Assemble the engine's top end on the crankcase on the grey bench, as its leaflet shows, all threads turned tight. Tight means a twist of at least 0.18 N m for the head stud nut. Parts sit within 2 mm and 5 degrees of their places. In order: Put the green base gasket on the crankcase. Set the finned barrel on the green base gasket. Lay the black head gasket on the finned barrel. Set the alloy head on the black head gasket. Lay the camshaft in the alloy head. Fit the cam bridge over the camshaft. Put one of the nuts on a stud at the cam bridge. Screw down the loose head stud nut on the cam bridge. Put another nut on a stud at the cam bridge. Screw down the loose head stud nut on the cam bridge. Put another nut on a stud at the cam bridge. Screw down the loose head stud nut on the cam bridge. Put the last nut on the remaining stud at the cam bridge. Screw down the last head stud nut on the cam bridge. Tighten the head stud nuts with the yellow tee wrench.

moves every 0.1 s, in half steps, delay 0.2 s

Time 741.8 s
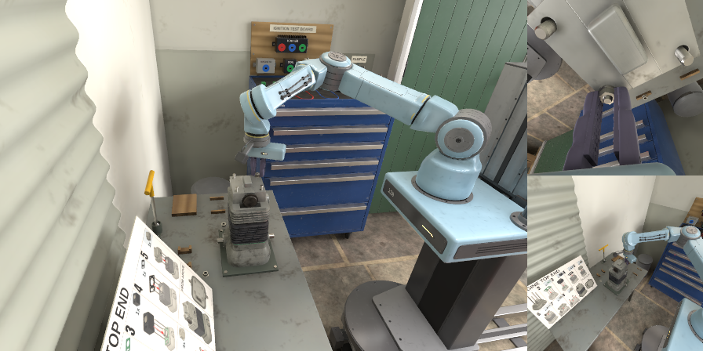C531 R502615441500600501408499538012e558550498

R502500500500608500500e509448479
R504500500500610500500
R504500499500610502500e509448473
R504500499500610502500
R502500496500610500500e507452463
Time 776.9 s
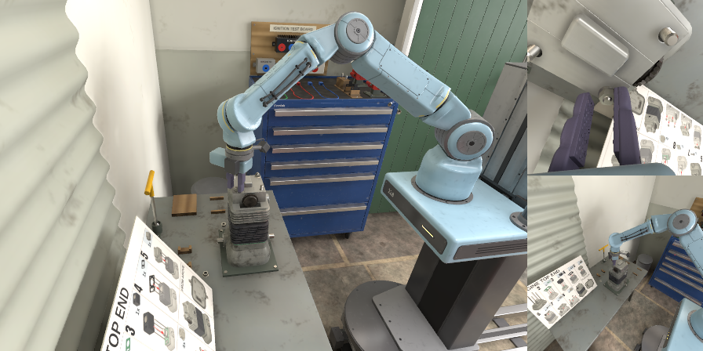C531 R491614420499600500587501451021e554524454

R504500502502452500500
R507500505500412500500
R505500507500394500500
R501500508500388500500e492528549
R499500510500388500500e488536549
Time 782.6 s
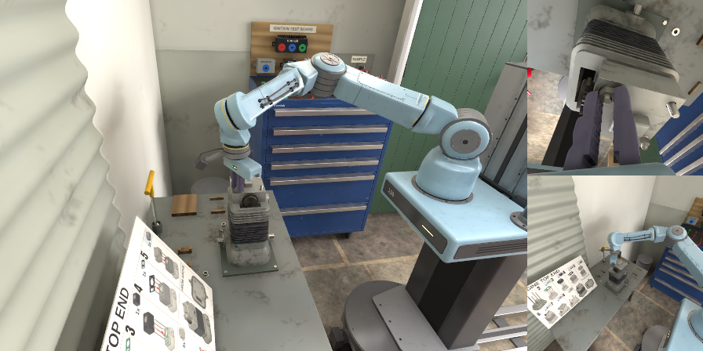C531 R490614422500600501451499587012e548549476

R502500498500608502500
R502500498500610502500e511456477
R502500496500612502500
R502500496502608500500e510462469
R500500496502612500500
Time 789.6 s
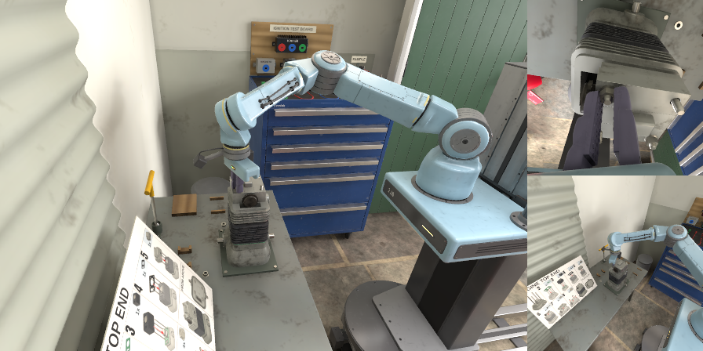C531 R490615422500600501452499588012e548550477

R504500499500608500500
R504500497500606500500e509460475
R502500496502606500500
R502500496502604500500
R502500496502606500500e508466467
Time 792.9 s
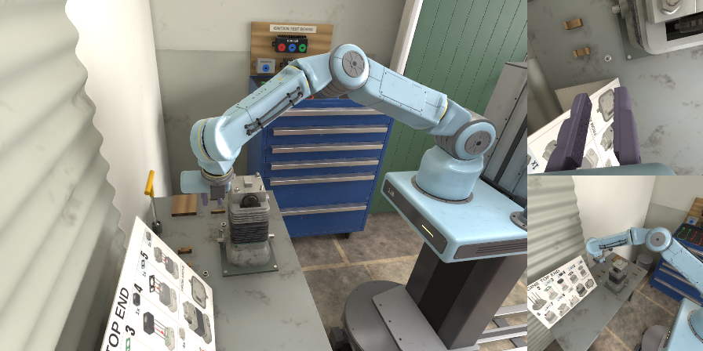C531 R479614403491594533598502521023e547540429

R494578501522456519500
R494578499522454521500
R494578501520454521500
R494578501518454520500e492534485
R494578499518456520500e490544485
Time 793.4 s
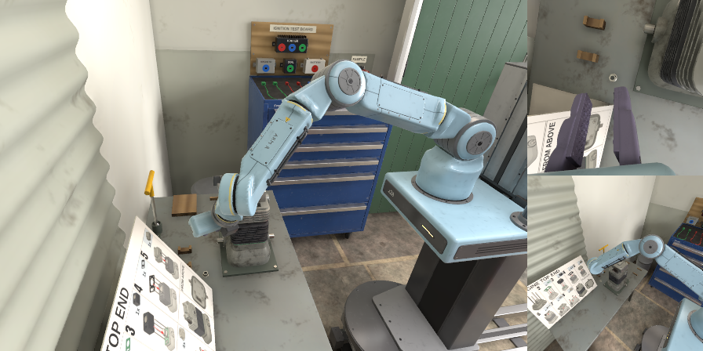C531 R477637402459580543576504565023e545548423

R494576497518456520500e492546481
R495566495516460518500e494544483
R496556498514466514500e493544491
R496546498509478511500
R498538498505490507500
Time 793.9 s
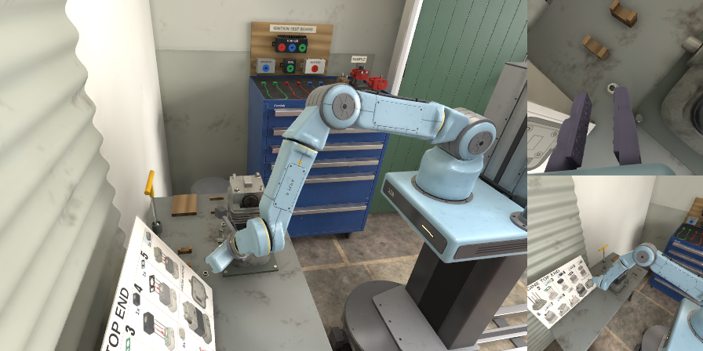C531 R475656402433565534547502588023e543558420

R500520500
hold
hold
hold
R485512504500502500497
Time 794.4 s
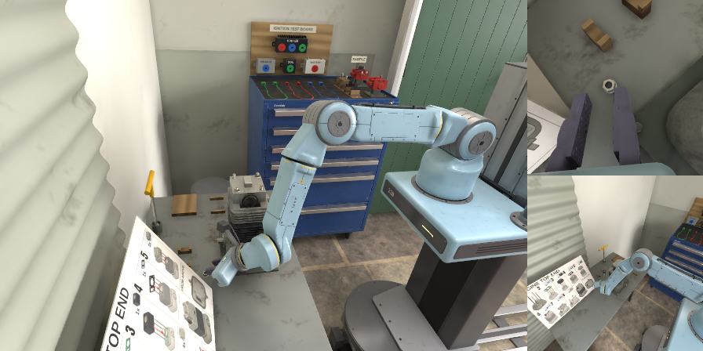C531 R475664402426560530538500593023e543565418

R473524507500504500500
R477528507
R485522504500502500500
R494520503
R498518500500500500480
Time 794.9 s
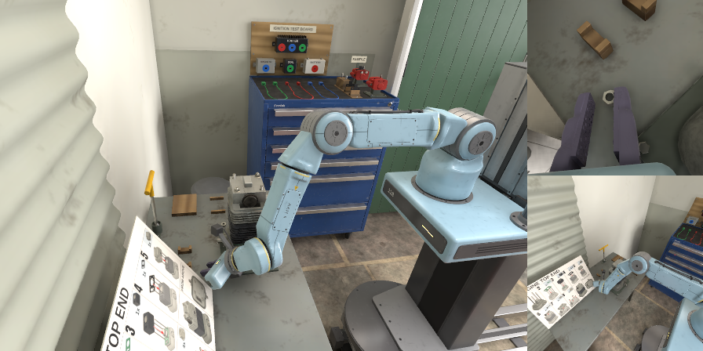C531 R471668403427560532539500592020e542570419

R498510498
R499502496
hold
hold
hold
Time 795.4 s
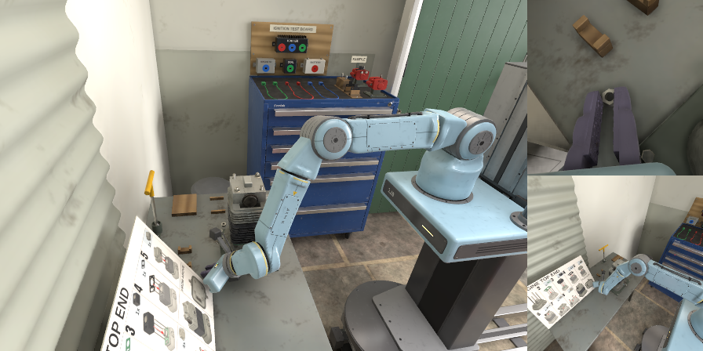C531 R470671403427560532540500592012e542574418

R500478500
R500450500
R498420500
R498404500
R500396500500498500500e512412520
R500396500
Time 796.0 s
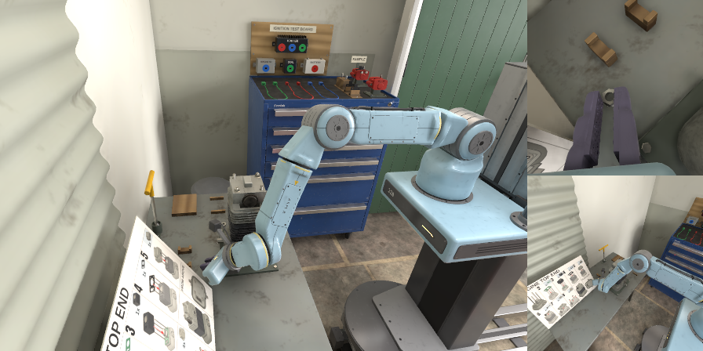C531 R470658402427560532540500592012e543560419

R500396500
R500396500
R500396502500498500500
R501396504e529424524
R508402517500498500500e532426532
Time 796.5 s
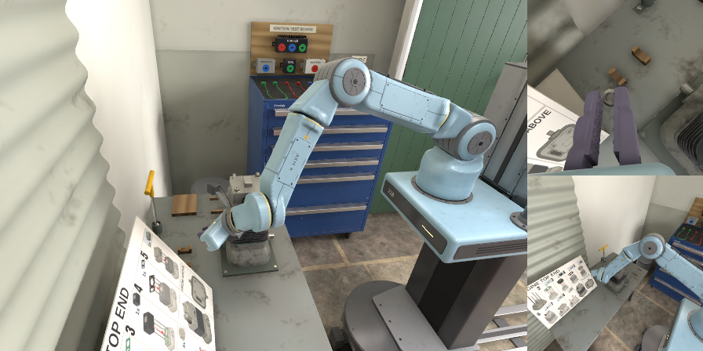C531 R470629403426560531539500592012e549537424

R516408536e536424539
R527430560500498498500
R535454577
R541476590500498500500
R543492592
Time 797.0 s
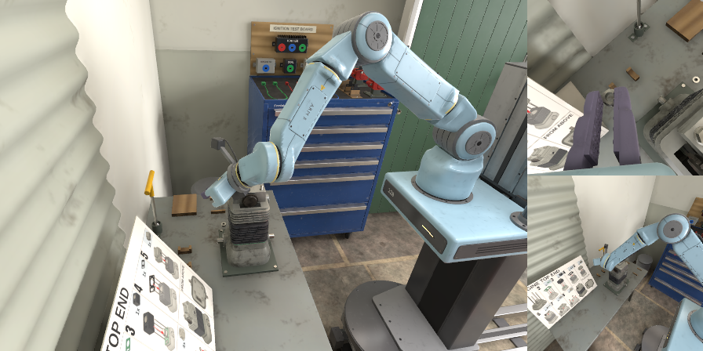C531 R475606413426560529536500593012e559517435

R541500592500498500500
R536504583e519478557
R526512554e507494541
R513520528
R505516509
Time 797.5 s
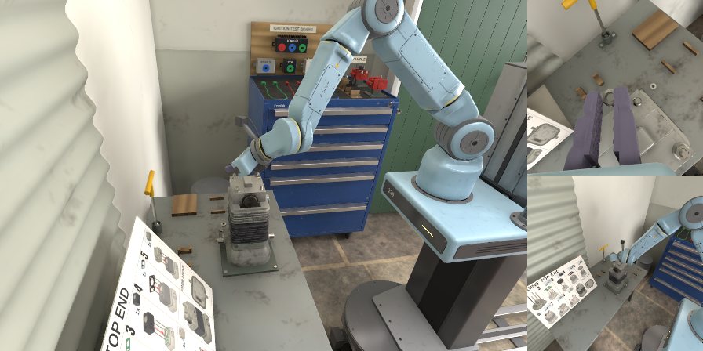C531 R486605436425560528535500594012e565509449

hold
R500500500
hold
hold
R502506498
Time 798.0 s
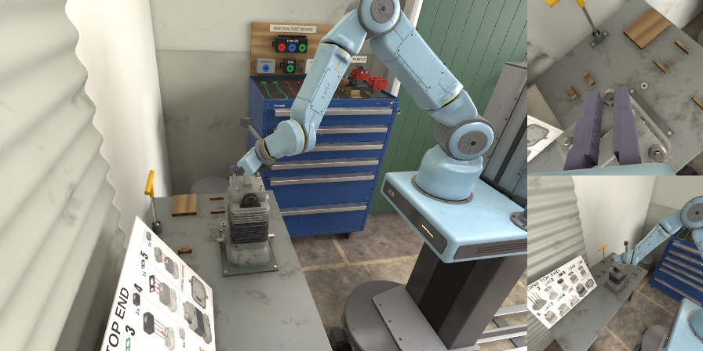C531 R487607439425560528535500594012e564510450

R502512498
R500514498
R500512500
R500508500
hold
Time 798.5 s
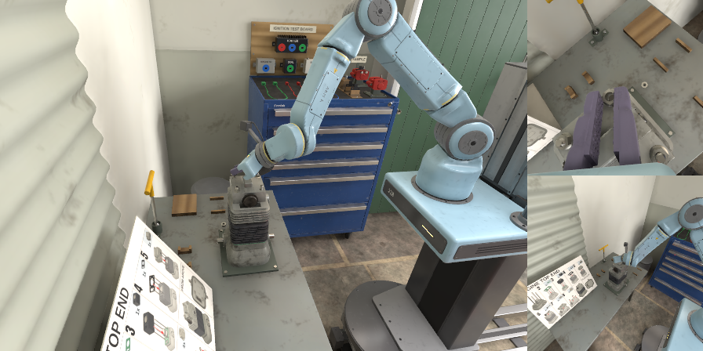C531 R487610438425560528535500594012e563512450

hold
hold
R500502500
R500506500
R500508500
R500508500
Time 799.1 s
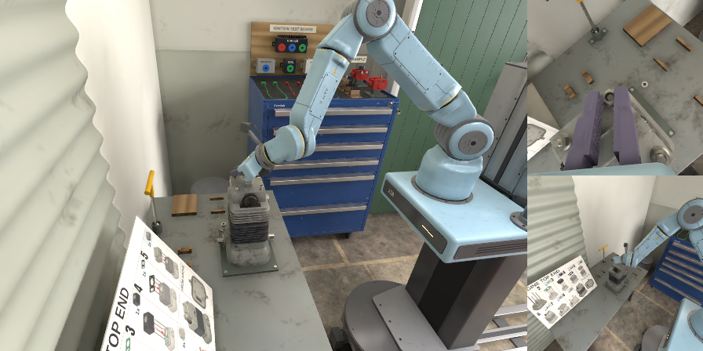C531 R487611438425560528535500594012e562513450

hold
hold
R500508500500500498510
hold
hold
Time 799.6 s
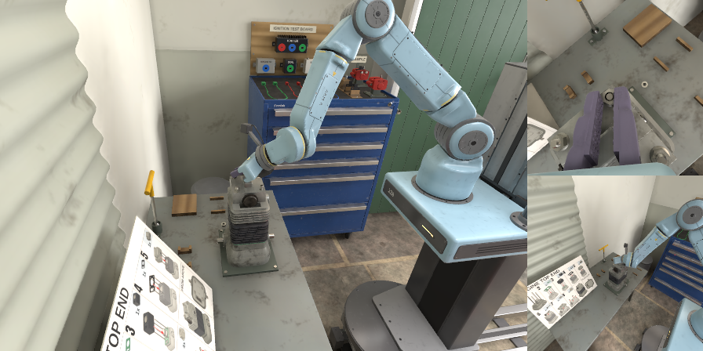C531 R487611438425560529535499594014e562513450

hold
R500502500
R502502504
R502502504497500496500
R501502504496500487500
R500502504493500477500
R500502502490500469500
